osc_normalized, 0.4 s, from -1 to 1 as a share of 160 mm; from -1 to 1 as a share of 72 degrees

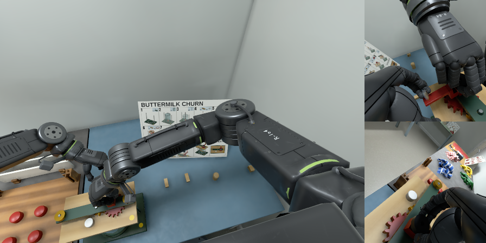R 319 165 242, -1 -2 -100, -7 100 -2, 20, tips 10 25 104, 20 59 105, 6 56 104, -9 34 53, -17 33 48. L 388 186 245, -47 1 -88, 1 100 0, 40, tips 12 -13 104, 20 -65 106, 5 -67 106, -8 -33 55, -18 -33 50. Base. Camera 128 -17 809, 60 -16 -79, -25 -97 0

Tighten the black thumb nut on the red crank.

[0.005, 0.003, 0.005, 0.007, -0.001, -0.356, 0.84, -0.030, -0.135, 0.044, 0.010, 0.065, 0.020, 0.002, 0.055, 0.013, 0.000, 0.000, 0.000, -0.003, 0.000, -0.001, -0.003, 0.000, 0.001, 0.000, 0.000, 0.000, 0.01, 0.000, 0.000, 0.000, 0.000, 0.000, 0.000, 0.000, 0.000, 0.000, 0.000, 0.000, 0.000, 0.000, 0.000, 0.000, 0.000, 0.000, 0.000]
